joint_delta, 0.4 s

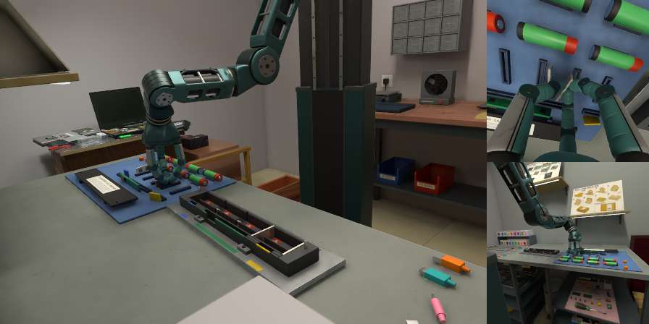R joints 20 20 72 -40 -95 -87, 438 -202 880, 0 0 -100, 43 90 0, 4, tips 0 -12 153, 9 5 152, -7 4 153. Torso joints 811. Base. Camera 943 507 1161, -72 -63 -29, -64 77 -8

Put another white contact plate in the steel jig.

R494497549496461475496t500509496i494495497m506496496 B500500500
